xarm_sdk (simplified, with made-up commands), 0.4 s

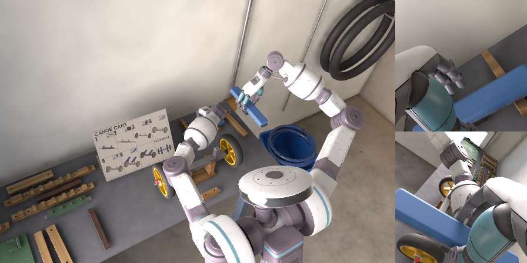R 623 -322 463, 0 0 -100, 0 100 0, 41, tips 21 28 153, 33 89 154, 9 89 154. L 867 -255 89, 0 0 -100, -100 -1 0, 68, tips 21 -14 153, 34 -103 155, 9 -102 154. Base. Camera -267 619 1758, 51 -37 -77, -51 -86 8
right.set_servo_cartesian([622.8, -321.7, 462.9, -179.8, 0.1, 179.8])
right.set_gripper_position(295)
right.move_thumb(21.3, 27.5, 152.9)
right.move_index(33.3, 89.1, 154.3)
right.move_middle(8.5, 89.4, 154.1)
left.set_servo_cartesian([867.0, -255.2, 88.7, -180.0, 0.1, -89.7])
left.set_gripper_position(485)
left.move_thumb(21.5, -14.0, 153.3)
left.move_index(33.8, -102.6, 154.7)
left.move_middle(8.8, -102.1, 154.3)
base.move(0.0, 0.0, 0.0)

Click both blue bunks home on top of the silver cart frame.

right.set_servo_cartesian([622.7, -321.7, 464.0, -179.8, 0.1, 179.8])
right.set_gripper_position(188)
right.move_thumb(25.9, 69.5, 137.7)
right.move_index(31.2, 66.9, 148.3)
right.move_middle(7.7, 68.4, 146.1)
left.set_servo_cartesian([867.2, -253.8, 65.3, -179.9, 0.1, -89.7])
left.set_gripper_position(334)
left.move_thumb(21.5, -25.8, 153.3)
left.move_index(33.7, -90.5, 154.7)
left.move_middle(8.8, -90.1, 154.4)
base.move(0.0, 0.1, 0.0)
